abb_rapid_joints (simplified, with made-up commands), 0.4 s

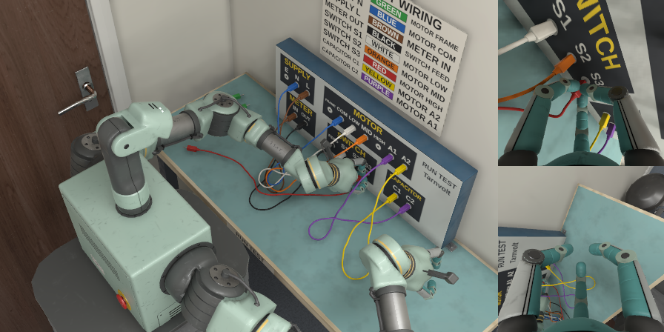R joints 59 75 -53 133 83 -96 -91, 485 -371 201, 64 -6 -76, -76 6 -64, 29, tips 0 -23 146, 20 12 146, -20 11 146. L joints 74 10 -98 87 47 -89 -61, 660 -12 72, 79 0 -61, 61 0 79, 3, tips 0 6 142, 11 -4 144, -11 -4 144. Torso joints 394. Base. Camera -261 -752 1411, 40 54 -75, 78 -62 -3
T_ROB_R: MoveAbsJ [58.9,75.0,-52.8,132.9,83.1,-95.5,-91.2], v10, fine, tool0;
T_ROB_R: g_MoveTo 29.3;
T_ROB_R: Set_thumb [0.0,-22.6,146.2];
T_ROB_R: Set_index [19.7,11.5,146.5];
T_ROB_R: Set_middle [-19.5,11.4,146.1];
T_ROB_L: MoveAbsJ [74.5,9.9,-97.5,86.6,47.4,-89.2,-61.5], v10, fine, tool0;
T_ROB_L: g_MoveTo 3.4;
T_ROB_L: Set_thumb [0.0,6.1,142.3];
T_ROB_L: Set_index [11.1,-3.8,144.4];
T_ROB_L: Set_middle [-10.8,-3.6,144.3];
Set_torso [394.3];
Set_base [0.0,0.0,0.0];

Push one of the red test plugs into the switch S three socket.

T_ROB_R: MoveAbsJ [58.9,74.7,-52.9,132.2,83.1,-95.4,-91.5], v10, fine, tool0;
T_ROB_R: Set_thumb [0.0,-22.8,146.3];
T_ROB_R: Set_index [19.7,11.6,146.4];
T_ROB_R: Set_middle [-18.9,11.2,146.2];
T_ROB_L: MoveAbsJ [74.8,9.2,-97.6,82.9,46.6,-85.7,-63.9], v40, fine, tool0;
T_ROB_L: g_MoveTo 25.9;
T_ROB_L: Set_thumb [0.0,-12.2,128.3];
T_ROB_L: Set_index [-22.9,13.0,115.4];
T_ROB_L: Set_middle [22.3,13.1,115.3];
Set_base [-0.2,0.0,0.0];
